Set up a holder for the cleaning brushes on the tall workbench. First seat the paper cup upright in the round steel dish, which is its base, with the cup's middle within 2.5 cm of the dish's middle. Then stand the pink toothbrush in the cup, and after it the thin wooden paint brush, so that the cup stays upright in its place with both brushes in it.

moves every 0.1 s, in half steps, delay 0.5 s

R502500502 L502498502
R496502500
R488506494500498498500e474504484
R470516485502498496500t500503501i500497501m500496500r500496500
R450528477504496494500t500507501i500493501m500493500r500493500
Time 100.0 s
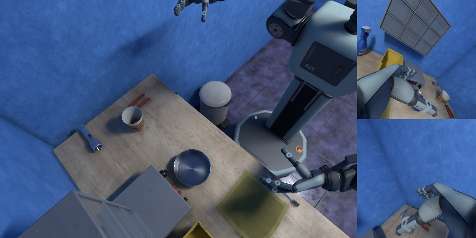C562 R501614404453532417412493547080t513490603i518589604m503590605r489590602e592572402 L554648287426512566564482575081t513510603i518411604m503411605r489410602e646592294

R435540469504494492500t500510501i500490501m500490500r500490500
R425550465504494490500t500511500i500489500m500489500r500489500
R421556463506494490500t500511500i500490500m500489500r500489500
R423560461506496492500t500511500i500489500m500489500r500489500e417540467
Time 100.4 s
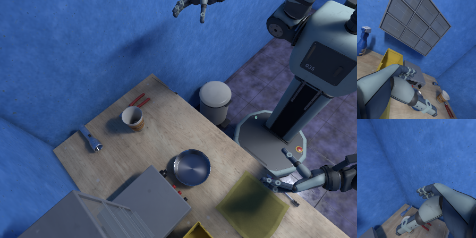C562 R500614403454532417412494547080t513490603i518589604m503590605r489590602e590572401 L554648287426512566564482575081t513510603i518411604m503411605r489410602e646592294

R425562461504496492500t500511500i500489500m500489500r500489500e421546469
R427566461506494492500t500512500i500489500m500488500r500489500e426548477
R427566465506494492500t500501500i500500499m500499500r500494500e430548481
R429566465506494492500t501513498i500493499m500497499r500495500e432552485
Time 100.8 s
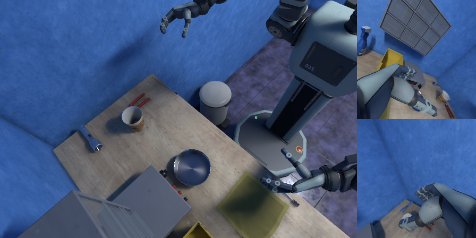C562 R484625396460538417410499543064t513501605i518577605m503578605r490578602e575575397 L554648287426512566564482575081t513510603i518411604m503411605r489410602e646592294

R429568465506494492500t500499500i500498500m500498500r500499500e436556487
R431568465504496492500t500503500i500496500m500495500r500497500
R431568465504496492500t499500500i500498500m500496500
R433570465506494492500t501515497i500492499m500497499
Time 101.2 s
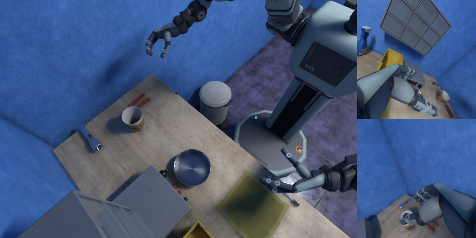C562 R469638388466544417408503539041t513512605i518565606m503566605r490566602e558584392 L554648287426512566564482575081t513510603i518411604m503411605r489410602e647592294

R433570465506494494500t503530490i499484496m500493498
R433570465506494494500t500499500i500501500m500500501
R439570463504496494500m500501501
R449564461504496494500t498483505i501509502
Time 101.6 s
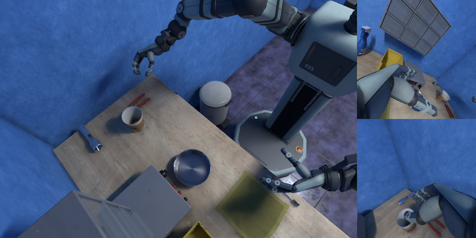C562 R451655380474550417406508534032t513517604i518561605m503562605r490562602e544595390 L553648287426512566564482575081t513510603i518411604m503411605r489410602e647592294

R461556459
R475546462
R490532472500500500500
R498520482
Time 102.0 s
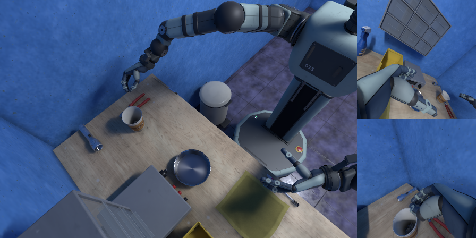C562 R436671372481555418405512530011t514532601i517553604m503558605r490560602e531610392 L553648287426512566564482575081t513510603i518411604m503411605r489410602e647592294

R502510492
hold
hold
hold
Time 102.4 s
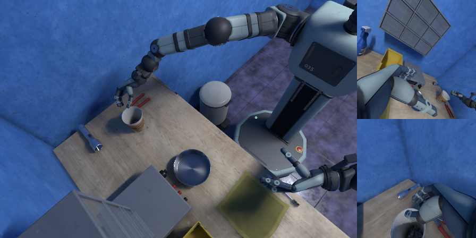C562 R429683365484556419405514529028t512519604i518559605m503560605r490560602e524624395 L553648287426512566564482575081t513510603i518411604m503411605r489410602e647591294

hold
hold
R506494502e500506494
hold
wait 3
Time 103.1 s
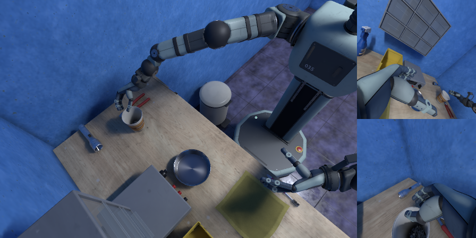C562 R428686362484556419405514529028t512519605i518560605m503560605r490560602e523627394 L553648287426512566564482575081t513510603i518411604m503411605r489410602e647592294

R500496504
R496496508
R494506510502500500500
R492520510
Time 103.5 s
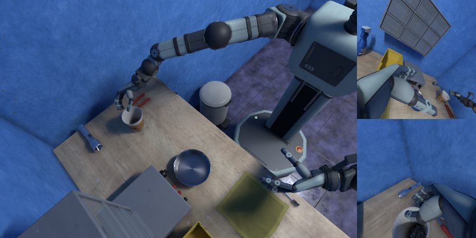C562 R428685362484556419405514529028t512519605i518560605m503560605r490560602e524627394 L553648287426512566564482575081t513510603i518411604m503411605r489410602e647592294

R490536504
R492544498
R498544496
R502536494
R502522496
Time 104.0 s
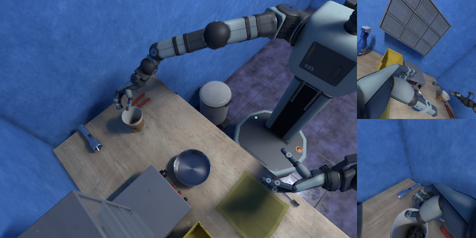C562 R427686364484557419405514529028t512519605i518560605m503560605r490560602e523628395 L554648287426512566564482575081t513510603i518411604m503411605r489410602e647592294

R504512500
hold
hold
R504498500t500503500m500498500r500498500
